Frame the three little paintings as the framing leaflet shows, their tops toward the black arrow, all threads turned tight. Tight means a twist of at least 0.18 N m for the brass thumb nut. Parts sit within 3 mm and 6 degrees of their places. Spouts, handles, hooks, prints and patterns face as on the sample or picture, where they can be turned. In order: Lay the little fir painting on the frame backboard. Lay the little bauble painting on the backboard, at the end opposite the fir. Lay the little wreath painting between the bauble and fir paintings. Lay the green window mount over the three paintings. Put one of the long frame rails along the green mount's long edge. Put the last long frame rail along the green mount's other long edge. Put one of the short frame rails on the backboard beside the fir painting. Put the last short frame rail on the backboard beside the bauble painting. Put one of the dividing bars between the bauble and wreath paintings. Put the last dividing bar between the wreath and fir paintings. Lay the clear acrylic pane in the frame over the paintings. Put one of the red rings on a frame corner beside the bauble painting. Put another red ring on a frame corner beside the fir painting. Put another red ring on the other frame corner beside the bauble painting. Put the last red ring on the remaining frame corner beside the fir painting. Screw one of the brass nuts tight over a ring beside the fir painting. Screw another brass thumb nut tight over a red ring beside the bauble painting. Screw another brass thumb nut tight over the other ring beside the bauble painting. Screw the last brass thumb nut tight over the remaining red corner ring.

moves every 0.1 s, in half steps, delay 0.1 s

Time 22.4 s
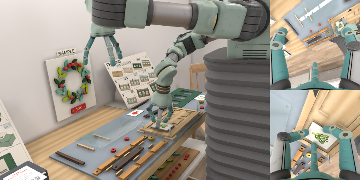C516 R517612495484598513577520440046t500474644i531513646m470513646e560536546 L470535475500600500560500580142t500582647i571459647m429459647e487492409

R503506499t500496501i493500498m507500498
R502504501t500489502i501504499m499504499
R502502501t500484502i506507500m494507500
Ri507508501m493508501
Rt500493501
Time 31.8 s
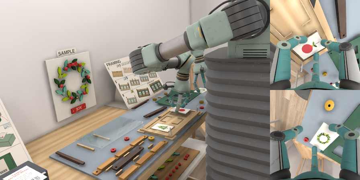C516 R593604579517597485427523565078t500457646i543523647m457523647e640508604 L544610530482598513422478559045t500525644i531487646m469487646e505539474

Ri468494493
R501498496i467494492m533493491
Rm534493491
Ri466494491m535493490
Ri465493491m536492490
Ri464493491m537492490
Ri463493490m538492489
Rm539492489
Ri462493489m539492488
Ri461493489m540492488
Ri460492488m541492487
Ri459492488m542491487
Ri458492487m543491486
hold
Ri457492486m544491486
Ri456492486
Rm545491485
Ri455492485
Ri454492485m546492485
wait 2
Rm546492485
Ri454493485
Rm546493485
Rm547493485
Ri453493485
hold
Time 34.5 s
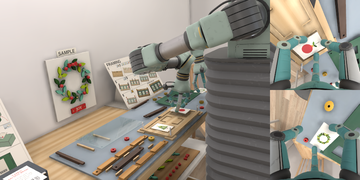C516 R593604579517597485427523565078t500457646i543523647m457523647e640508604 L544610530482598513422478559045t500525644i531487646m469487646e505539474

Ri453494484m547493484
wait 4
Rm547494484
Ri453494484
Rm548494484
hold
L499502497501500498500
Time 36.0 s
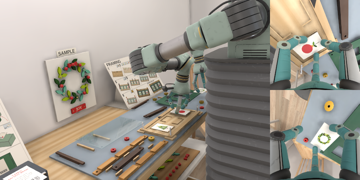C516 R593604579517597485427523565080t500457646i543525647m457525647e640508604 L544612530483598513422479559045t500525644i531487646m469487646e505539474

L501508498t500502500i490502497m510502497e502496505
Lt500508502i497498499m503498499e500488506
L501502498t500515502i504494500m496494500
Rm547492484 Lt500515502i507492501m493492501
Li507492501m493492501
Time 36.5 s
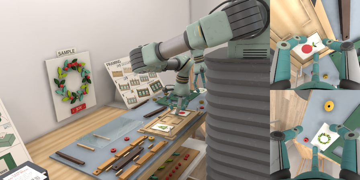C516 R593604579517597485427523565080t500457646i543525647m457525647e640508604 L543613530483598513422479559052t500533646i531485646m469485646e505538475

Li504496500m496496500
hold
Lt500501500i501499500
L499492497
L499482496e497480508
R495498490502504501500 L493474489498498499500e489472500
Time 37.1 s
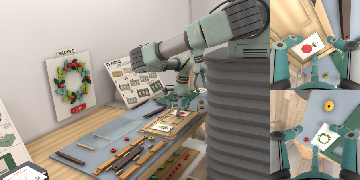C516 R593604579517597485427523565080t500457646i543525647m457525647e640508604 L544614530483598513422479559070t500543646i537478646m463478646e505538475

R483498477502512501500 L481476474499498497500e478472484
R465500454504524501500i453492484 L460480450498500495500
R442502429506538502500m547491484 L438484423496500494500
R423504405508552503500 L420484402494500492500
R406504387507564505500 L408484387494500492500
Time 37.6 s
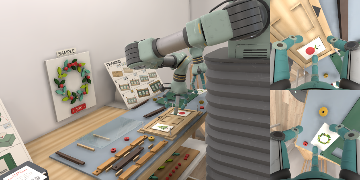C516 R589604574515598485434521572080t500457646i543525647m457525647e635509603 L539610524485598511421481559070t500543646i538478647m463478646e499533470

R399506376505570504500 L404482382494500492500
R395506370504574506500 L403482379493500491500
R393508369502576505500 L403482379493500491500
R393508369502576505500 L403482379493500491500
R393508369499576504500 L403482379493500491500
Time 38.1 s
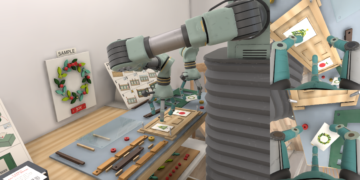C516 R568606550506599485474516595080t500457646i543525647m457525647e615519599 L520607501491599507420489559070t500543646i538478647m463478646e488527442

R393506369499576504500 L402482381493500491500e491458357
R393506369497576503500 L407482385493500491500e501460371
R393506369494576504500 L413484391494500492500e507462382
R399506376494572504500 L426486408494500494500
R410506388494566504500 L444488430
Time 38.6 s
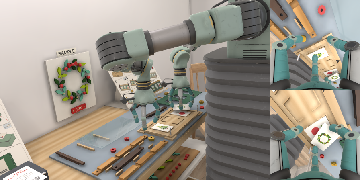C516 R546608524496599484525517595080t500457646i543525647m457525647e592531586 L500604478498600502420497560070t500543646i538478647m463478646e486520413

R426504408495554502500 L465490456497500497500
R445502432495542502500 L483494477
R467502456495526502500
R485500478
R496500492499506502500
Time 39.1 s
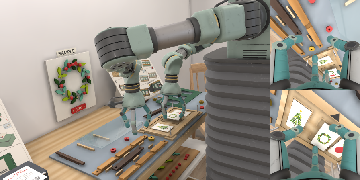C516 R530609506488598483557521580080t500457646i543525647m457525647e579540572 L492603468501600501420500560070t500543646i538478647m463478646e487517403

hold
R503496499
hold
hold
Ri453491484
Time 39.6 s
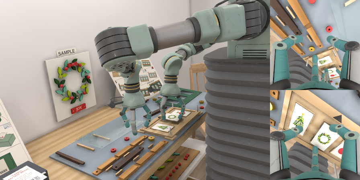C516 R529610505487598483559521578080t500457646i543525647m457525647e578540571 L492603468500600500420500560070t500543646i538478647m463478646e487517403

R503498503 L504496501
R505498504 L505498504
Rm546490484
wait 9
Ri454491484
hold
hold
hold
hold
hold
R501502498496500501500
R499508497493500502500
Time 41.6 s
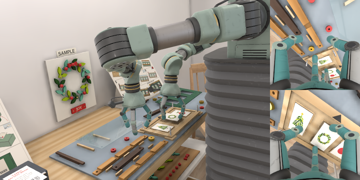C516 R530610505487598483559521578080t500457646i543525647m457525647e578540571 L492603468500600500420500560070t500543646i538478647m463478646e487517403

R501508498
hold
R503504499
R503506499
hold
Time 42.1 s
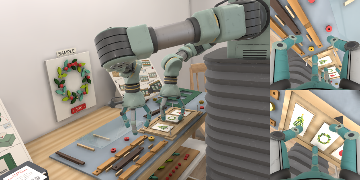C516 R529611505487597480559524577080t500457646i543525647m457525647e580542571 L492603468500600500420500560070t500543646i538478647m463478646e487517403

Rt500493501i458494487m542493487
hold
R501498498t500493500i460495488m540494488
Rt500496500i461496489m539495489
R499498496t500496499i463497489m537496489
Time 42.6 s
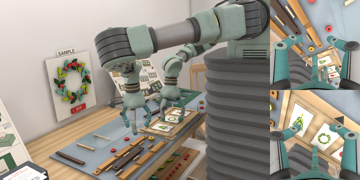C516 R529612504487597480559524577084t500450647i543525647m457525647e580543571 L492603468500600500420500560070t500543646i538478647m463478646e487517403

R499498496t500496500i464498490m536497490
R499498496i465497490m535497490
R499498496t500493500i470499493m530499493
R499498496i472499494m528499494
Ri474499495m527500495
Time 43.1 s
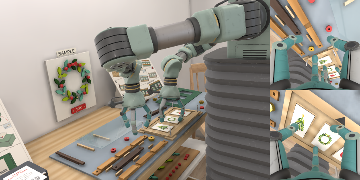C516 R529612504487597480559524577090t500444647i543528647m457528647e579543570 L492603468500600500420500560070t500543646i538478647m463478646e487517403

Ri475499495m525499495
Ri477499496m523499496
Ri478500496m522499496
Ri480500496m521499496
Ri482500497m519499497
